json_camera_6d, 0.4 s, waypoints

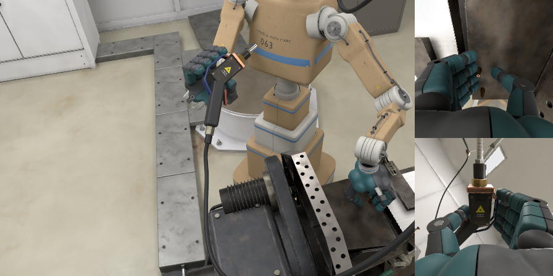R 33 -179 1051, 25 -14 -96, -64 -76 -6, 55, tips 0 -44 180, 43 37 183, 14 37 183, -14 37 183, -43 37 183. L 570 217 1379, 25 68 68, -96 28 8, 31, tips 0 31 180, 43 -26 183, 14 -26 183, -14 -26 183, -43 -26 183. Camera 2017, -11 -71 -69
{"right": {"position": [0.033, -0.179, 1.051], "rotation": [0.724, -0.631, 0.278, -0.643, -0.764, -0.057], "gripper": 0.055, "thumb": [0.000, -0.044, 0.180], "index": [0.043, 0.037, 0.183], "middle": [0.014, 0.037, 0.183], "ring": [-0.014, 0.037, 0.183], "little": [-0.043, 0.037, 0.183]}, "left": {"position": [0.570, 0.217, 1.379], "rotation": [0.137, 0.675, -0.725, -0.958, 0.277, 0.077], "gripper": 0.031, "thumb": [0.000, 0.031, 0.180], "index": [0.043, -0.026, 0.183], "middle": [0.014, -0.026, 0.183], "ring": [-0.014, -0.026, 0.183], "little": [-0.043, -0.026, 0.183]}}

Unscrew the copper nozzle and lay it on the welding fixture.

{"right": {"position": [0.034, -0.181, 1.050], "rotation": [0.728, -0.622, 0.288, -0.639, -0.768, -0.040], "gripper": 0.040, "thumb": [0.000, -0.016, 0.174], "index": [0.043, 0.027, 0.181], "middle": [0.014, 0.025, 0.180], "ring": [-0.014, 0.025, 0.180], "little": [-0.043, 0.027, 0.181]}, "left": {"position": [0.568, 0.211, 1.372], "rotation": [0.136, 0.674, -0.726, -0.958, 0.277, 0.078], "gripper": 0.029, "thumb": [0.000, 0.029, 0.181], "index": [0.043, -0.025, 0.183], "middle": [0.014, -0.026, 0.183], "ring": [-0.014, -0.026, 0.183], "little": [-0.043, -0.025, 0.183]}}
